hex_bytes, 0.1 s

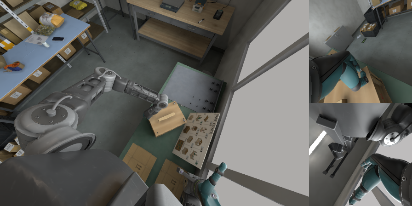R 181 306 -103, 33 -72 62, -31 -70 -65, 96, tips 15 -12 123, 21 106 124, 4 106 125, -13 107 122. L -37 807 212, 5 100 1, 87 -5 49, 0, tips 28 -37 106, 18 -60 108, 6 -44 71, -10 -40 64. Base. Head 45 69. Camera 1013, 0 93 36, 100 0 0

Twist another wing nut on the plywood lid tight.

8008008008008008000008008008008008008008008008008008008008057FA8008018018D8FFF8007F07F08008008008008008008007F37F9800800800800800
